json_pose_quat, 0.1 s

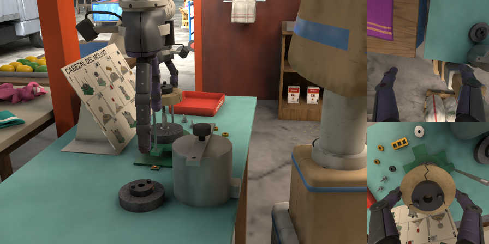R 432 -255 187, 1 0 -100, 52 86 0, 102, tips 0 -60 147, 0 59 147. L 392 339 328, 0 0 -100, 0 -100 0, 126, tips 0 75 146, 0 -74 147. Base. Camera 323 855 522, 4 -93 -36, -100 -4 -3
{"right": {"position": [0.432, -0.255, 0.187], "rotation": [0.003, 0.268, 0.963, 0.002], "gripper": 0.102, "thumb": [0.000, -0.060, 0.147], "index": [0.000, 0.059, 0.147]}, "left": {"position": [0.392, 0.339, 0.328], "rotation": [0.000, 1.000, 0.000, -0.001], "gripper": 0.126, "thumb": [0.000, 0.075, 0.146], "index": [0.000, -0.074, 0.147]}, "base": [0.000, 0.000, 0.000]}

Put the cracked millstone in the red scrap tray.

{"right": {"position": [0.430, -0.264, 0.239], "rotation": [0.001, 0.274, 0.962, 0.001], "gripper": 0.087, "thumb": [0.000, -0.016, 0.143], "index": [0.000, -0.004, 0.133]}}
